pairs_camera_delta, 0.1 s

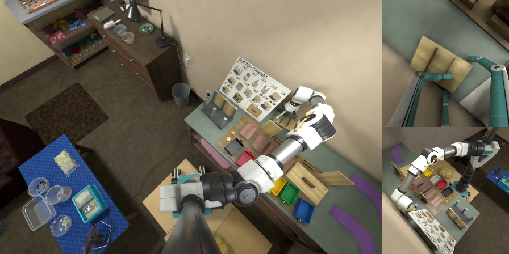R 703 -63 1090, 17 45 88, -80 -46 39, 92, tips 0 17 189, 62 36 200, -59 34 200. Base. Camera 1032, -1 -36 -93

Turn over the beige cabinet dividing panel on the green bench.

position x=+0 y=+1 z=+0 rotation rx=+0.0 ry=+0.0 rz=+0.0 grip=-8 thumb thumb_x=+0 thumb_y=+0 thumb_z=+0 index index_x=-7 index_y=-4 index_z=+1 middle middle_x=+6 middle_y=-3 middle_z=+1 | base forward=+0 left=+0 turn_left=+0.0
